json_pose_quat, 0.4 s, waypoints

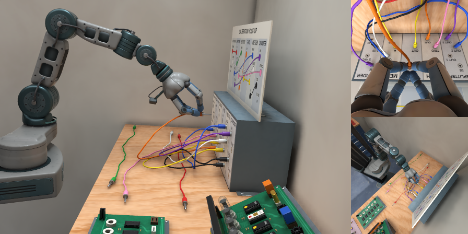R 631 -33 204, 67 -30 -68, 72 46 51, 8, tips 0 -17 155, 18 0 156, 0 10 152, -8 0 152. Base. Camera 87 -1054 447, 40 89 -23, 92 -39 6
{"arm": {"position": [0.631, -0.033, 0.204], "rotation": [0.396, 0.514, 0.757, 0.069], "gripper": 0.008, "thumb": [0.000, -0.017, 0.155], "index": [0.018, 0.000, 0.156], "middle": [0.000, 0.010, 0.152], "ring": [-0.008, 0.000, 0.152]}, "base": [0.000, 0.000, 0.000]}

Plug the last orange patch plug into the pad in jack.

{"arm": {"position": [0.668, -0.025, 0.182], "rotation": [0.399, 0.506, 0.761, 0.077], "gripper": 0.000, "thumb": [0.000, -0.002, 0.147], "index": [-0.007, 0.000, 0.141], "middle": [0.000, -0.005, 0.143], "ring": [0.006, 0.000, 0.142]}}
